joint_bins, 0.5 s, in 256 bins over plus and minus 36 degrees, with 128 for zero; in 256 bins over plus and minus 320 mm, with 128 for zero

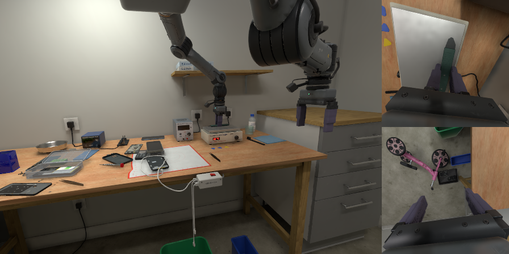R joints 25 -14 -26 64 -11 -93 41, 508 40 184, 0 0 -100, 0 100 0, 94. L joints 33 62 -63 60 -55 -14 78, 387 601 101, 1 11 -99, 1 99 11, 25. Torso joints 689. Base. Camera -37 -440 317, 22 95 -20, 97 -23 -4

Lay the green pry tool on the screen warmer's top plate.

128 128 128 128 128 128 128 255 128 136 131 143 122 125 136 228 128 128 128 128
